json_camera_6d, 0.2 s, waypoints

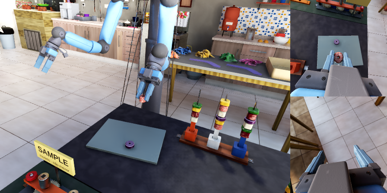R -592 -162 1055, -43 90 -5, -75 -33 58, 94. L -10 2 792, -34 92 -20, -89 -25 39, 29. Base. Camera 536, 6 -90 -43
{"right": {"position": [-0.592, -0.162, 1.055], "rotation": [-0.508, -0.286, -0.812, -0.745, -0.327, 0.581], "gripper": 0.094}, "left": {"position": [-0.010, 0.002, 0.792], "rotation": [-0.308, -0.307, -0.901, -0.888, -0.248, 0.388], "gripper": 0.029}, "base": [0.000, 0.000, 0.000]}

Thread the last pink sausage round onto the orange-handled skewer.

{"right": {"position": [-0.592, -0.162, 1.055], "rotation": [-0.508, -0.286, -0.813, -0.745, -0.327, 0.581], "gripper": 0.094}, "left": {"position": [0.037, -0.018, 0.776], "rotation": [-0.308, -0.305, -0.901, -0.889, -0.244, 0.386], "gripper": 0.025}, "base": [0.000, 0.000, 0.000]}
